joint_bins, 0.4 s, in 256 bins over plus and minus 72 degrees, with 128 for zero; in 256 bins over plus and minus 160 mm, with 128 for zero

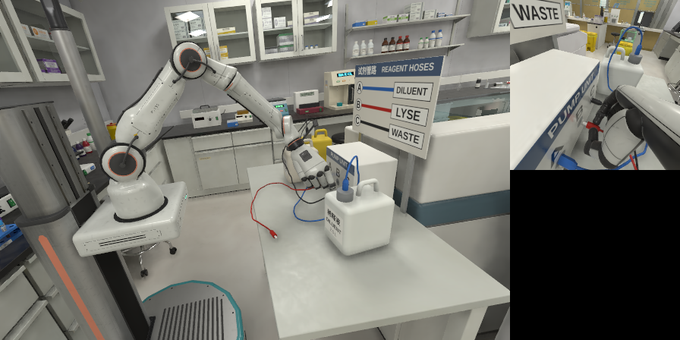R joints -14 38 96 137 -54 -9, 747 26 65, 45 8 -89, -1 -100 -9, 0, tips 27 50 154, 26 80 156, 9 64 89, -15 61 80, -32 59 72. Torso joints 519. Base. Camera 370 -725 495, 11 92 -38, 98 -17 -11

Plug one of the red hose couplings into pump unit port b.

129 130 125 129 127 126 0 128 128 128 128 128 128 128 128 128 128 128 128 128 128 128 128 128 128 128
